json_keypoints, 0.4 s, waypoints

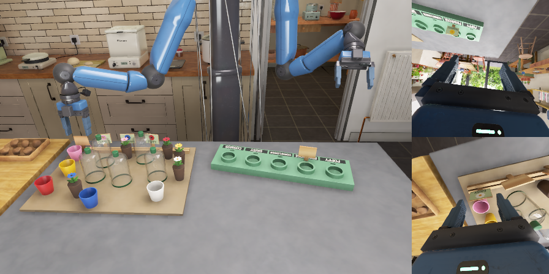R 191 -704 993, 9 -4 -99, 37 93 0, 70. L 462 283 1141, 64 -37 -67, 50 87 0, 94. Base. Camera 1232 -470 1487, -84 22 -50, 27 96 -4
{"right": {"points": [180.1, -699.3, 1112.2, 174.8, -745.7, 992.7, 208.1, -661.6, 992.8]}, "left": {"points": [384.7, 327.4, 1222.0, 490.4, 332.5, 1141.6, 433.4, 233.8, 1141.3]}, "base": [0.0, 0.0, 0.000]}

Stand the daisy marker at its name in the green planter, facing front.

{"right": {"points": [180.8, -699.5, 1082.9, 179.8, -736.7, 963.4, 204.6, -670.7, 963.5]}, "left": {"points": [384.9, 327.6, 1221.9, 490.6, 332.7, 1141.5, 433.6, 233.9, 1141.2]}, "base": [-0.1, -0.1, 0.000]}
